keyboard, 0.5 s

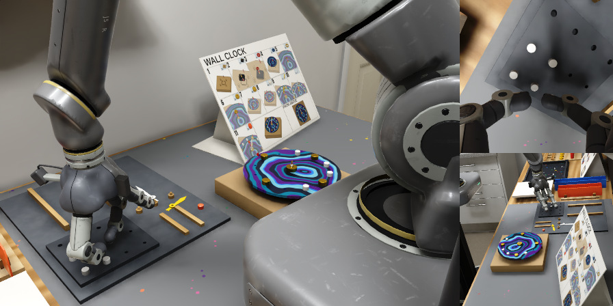R -223 477 597, 2 100 5, 25 -6 97, 13, tips 0 -19 158, 30 124 157, 0 17 160, -30 123 158. Base. Camera 529, 0 44 90, 100 1 0

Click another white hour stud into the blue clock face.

> a2 f10 x1
